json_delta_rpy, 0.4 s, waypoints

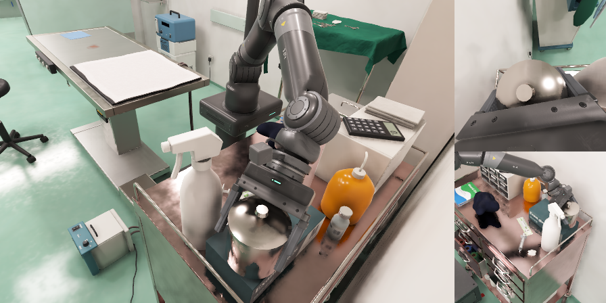R 634 -605 1030, 14 -69 -71, -98 -20 0, 100. Camera 766 -811 1403, -54 56 -62, 68 73 7

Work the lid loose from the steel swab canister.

{"arm": {"position": {"x": 0.1, "y": -0.9, "z": -8.1}, "rotation": {"roll": -2.7, "pitch": -0.5, "yaw": 0.1}, "grip": 0.82}}
